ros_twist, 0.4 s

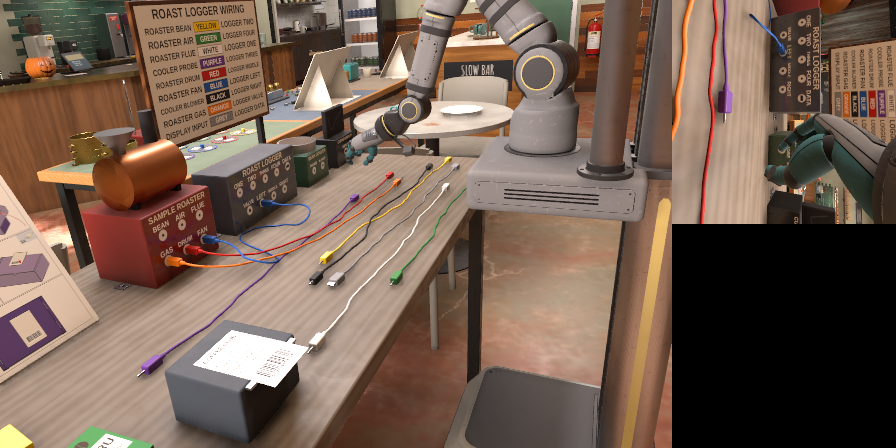R 505 -53 80, 41 -46 -78, 84 53 13, 14, tips 13 20 104, 13 59 105, 5 36 62. Base. Camera -43 1157 448, 43 -82 -37, -90 -43 -8

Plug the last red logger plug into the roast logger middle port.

twist: {linear: {x: -0.049, y: -0.105, z: -0.003}, angular: {x: 0.00, y: 0.18, z: -0.69}}
gripper: {position: 0.014}
thumb: {thumb_x: 0.000, thumb_y: 0.000, thumb_z: 0.000}
index: {index_x: 0.000, index_y: 0.000, index_z: 0.000}
middle: {middle_x: 0.000, middle_y: 0.000, middle_z: 0.000}
cmd_vel: {linear: {x: 0.000, y: 0.000}, angular: {z: 0.000}}
